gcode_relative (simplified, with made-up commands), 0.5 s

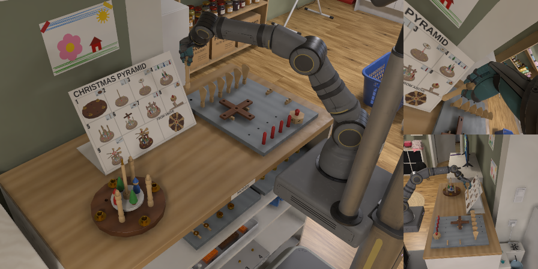R 622 151 288, 8 -5 -100, 96 -26 9, 11, tips 13 27 104, 20 50 105, 5 50 105. Base. Camera -308 984 971, 56 -54 -63, -69 -72 1

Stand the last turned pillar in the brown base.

G91 G1 X-67.7 Y90.7 Z15.5 A0.7 B0.3 C-2.7 S0.0
